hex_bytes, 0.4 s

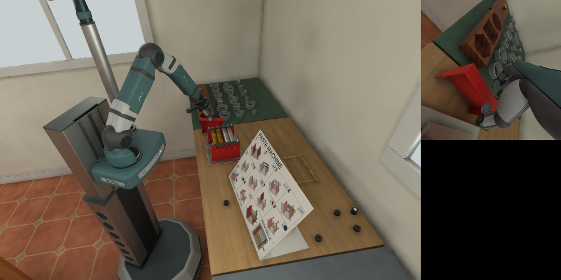R -42 760 1156, 37 92 -14, 12 11 99, 23, tips 17 20 106, 17 73 108, 6 44 74. Base. Camera 865, -5 62 78, 100 8 0

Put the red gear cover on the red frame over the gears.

82080184D800800800C34800800800800800800800800800800800800
